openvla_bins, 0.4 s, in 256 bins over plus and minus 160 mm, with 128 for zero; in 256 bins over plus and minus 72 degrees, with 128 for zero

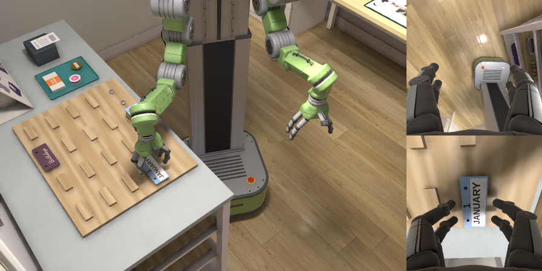R -182 99 1530, 1 65 76, 80 -46 38, 68, tips 18 -42 147, 18 42 146, -18 42 146, -18 -42 147. L 387 -20 1569, 2 65 76, -98 16 -11, 126, tips 18 74 147, 18 -74 147, -18 -74 147, -18 74 147. Base. Camera 1285, -2 -65 -76

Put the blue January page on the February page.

128 131 131 128 128 128 138 128 128 128 128 128 128 128 128 128 128 128 128 128 128 128 128 128 128 255 128 128 128 128 128 128 128 128 128 128 128 128 128 128 128
